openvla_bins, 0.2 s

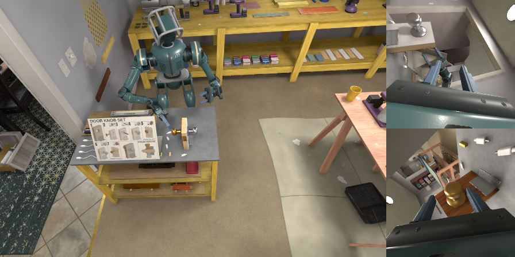R -162 -15 1438, 57 80 -18, 5 19 98, 72. L 54 -208 1513, -65 41 -64, -10 -88 -46, 44. Base. Camera 1258, -6 -62 -78

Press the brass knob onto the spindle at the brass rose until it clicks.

115 101 115 128 128 128 167 128 128 128 128 128 128 102 128 128 128
